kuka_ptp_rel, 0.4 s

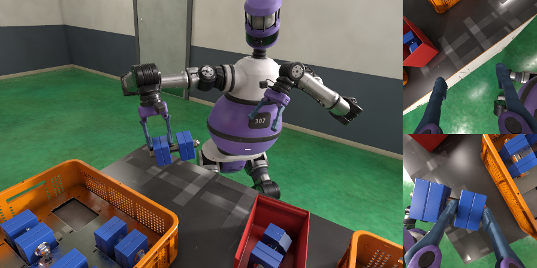R joints 51 84 -30 99 -85 93 16, 452 -506 225, 30 16 -94, -1 -99 -17, 47. L joints 80 3 -61 105 -109 92 27, 395 -122 247, 20 -48 -85, -92 -38 0, 100. Torso joints 78. Camera 1124 -555 622, -85 23 -48, 23 97 6

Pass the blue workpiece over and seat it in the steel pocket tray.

R: PTP_REL {A1 2.18, A2 -0.81, A3 0.40, A4 -12.09, A5 -9.25, A6 2.62, A7 1.05}
R: GRIP(37.0)
L: PTP_REL {A1 -0.27, A2 1.77, A3 0.75, A4 1.71, A5 0.80, A6 0.51, A7 -0.13}
L: GRIP(100.0)
